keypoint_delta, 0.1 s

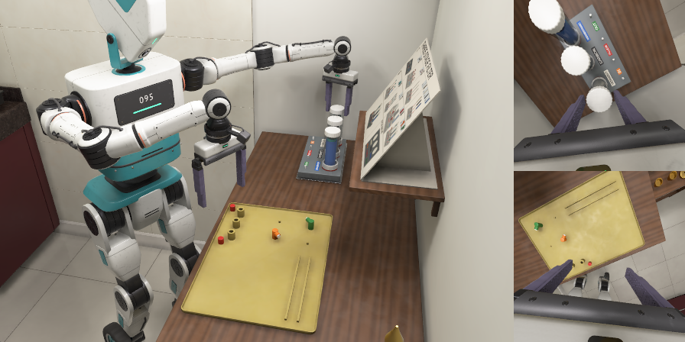R -105 733 1075, 0 100 0, -72 0 -69, 128. L 309 800 1738, 0 100 0, -82 0 57, 69. Base. Camera 985, -1 53 85, 100 1 0

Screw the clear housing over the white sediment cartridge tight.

R500500500 L500500500485500463515500537 B500500500
